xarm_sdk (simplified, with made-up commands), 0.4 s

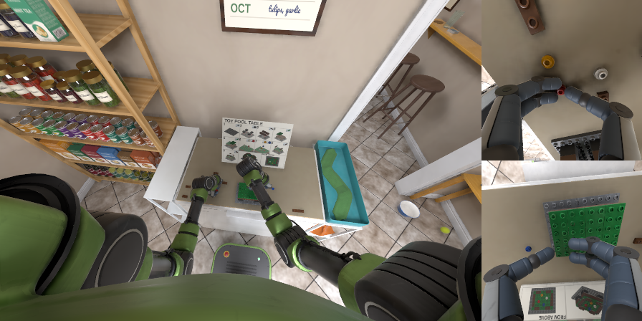R 464 -42 106, 0 0 -100, -1 100 0, 19, tips 0 -19 130, 12 17 131, -12 17 131. L 459 204 13, 0 0 -100, 92 -39 0, 6, tips 0 13 130, 12 -9 131, -12 -12 131. Base. Camera 102 9 947, 54 7 -84, 13 -99 0
right.set_servo_cartesian([464.1, -42.0, 106.1, 179.9, 0.2, -179.5])
right.set_gripper_position(128)
right.move_thumb(0.0, -18.7, 129.5)
right.move_index(11.5, 17.5, 130.8)
right.move_middle(-11.5, 17.3, 131.0)
left.set_servo_cartesian([459.3, 204.3, 13.0, -179.9, 0.2, 67.2])
left.set_gripper_position(39)
left.move_thumb(0.0, 12.5, 129.6)
left.move_index(11.5, -8.9, 131.3)
left.move_middle(-11.5, -11.8, 131.0)
base.move(0.0, 0.0, 0.0)

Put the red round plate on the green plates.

right.set_servo_cartesian([464.2, -44.4, 107.8, 180.0, 0.1, -179.5])
right.set_gripper_position(127)
right.move_thumb(0.0, -18.2, 129.4)
right.move_index(11.5, 17.2, 130.7)
right.move_middle(-11.5, 17.6, 131.0)
left.set_servo_cartesian([458.7, 203.8, 14.3, -179.8, 0.3, 67.2])
left.set_gripper_position(0)
left.move_thumb(0.0, 9.0, 128.9)
left.move_index(11.5, -7.5, 129.9)
left.move_middle(-11.5, -8.8, 130.5)
base.move(0.2, 0.0, 0.0)
